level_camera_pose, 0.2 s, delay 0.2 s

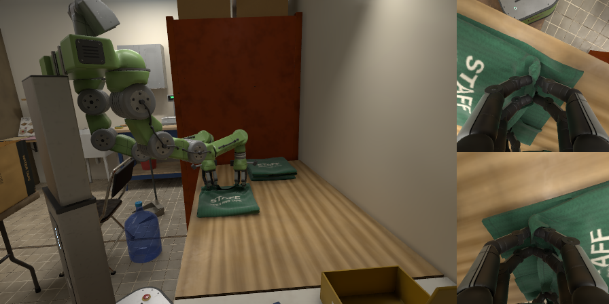R 46 487 1186, 0 100 1, -21 1 -98, 0, tips 18 -9 145, 18 7 145, -18 4 143, -18 -5 144. L -117 486 1183, 6 100 -6, -42 8 91, 1, tips 18 9 145, 18 -8 144, -18 -8 144, -18 7 144. Base. Camera 533, -1 25 97, 100 5 0
R512622546500600501479501402000t500500500i500500500m500500500r500500500 L471622546506600494458508591001t500500500i500500500m500500500r500500500 B500500500

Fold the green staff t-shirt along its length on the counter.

R514622544500600501481501402000t500520489i500471482m500474484r500527484 L474621542507600494456509590000t501481490i500527484m500528483r500472483 B502527489
